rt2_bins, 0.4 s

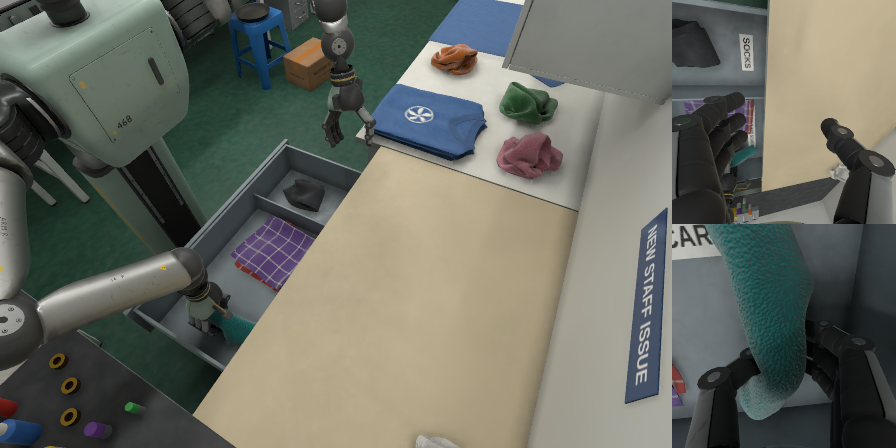R 341 -221 677, 2 -6 -100, 0 -100 6, 23, tips 0 -20 145, 23 20 146, 0 20 147, -23 19 146. L 483 295 952, 25 -20 -95, 97 5 25, 80, tips 0 49 145, 23 -48 147, 0 -48 147, -23 -48 147. Base. Camera 832 -357 1592, -32 49 -81, 87 49 -4

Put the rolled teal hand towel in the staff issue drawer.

0 128 126 126 128 128 128 213 128 128 128 128 128 128 128 128 128 128 128 128 128 128 128 128 128 128 93 128 128 128 128 128 128 128 128 128 128 128 128 128 128 128
